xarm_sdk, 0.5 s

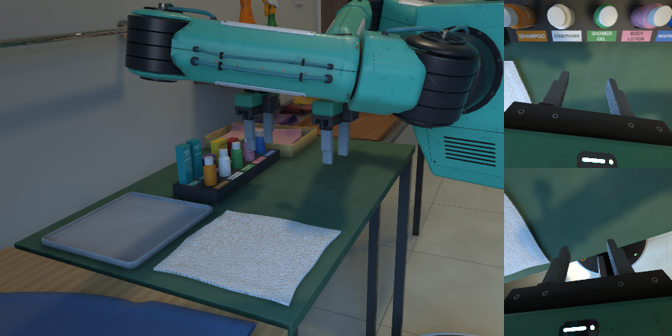R 323 128 863, 0 0 -100, 9 -100 0, 56. L 523 147 863, 1 0 -100, 9 -100 0, 56. Base. Camera -220 917 1173, 67 -66 -33, -72 -69 -6
right.set_servo_cartesian([322.9, 128.4, 863.1, 180.0, -0.1, 5.3])
right.set_gripper_position(430)
left.set_servo_cartesian([523.3, 147.5, 862.5, 179.9, -0.3, 5.4])
left.set_gripper_position(431)
base.move(0.0, 0.0, 0.0)

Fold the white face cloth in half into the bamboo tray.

right.set_servo_cartesian([322.7, 128.5, 863.1, 180.0, -0.1, 5.3])
left.set_servo_cartesian([523.1, 147.7, 862.5, 179.9, -0.3, 5.4])
base.move(-45.6, 124.9, 7.6)
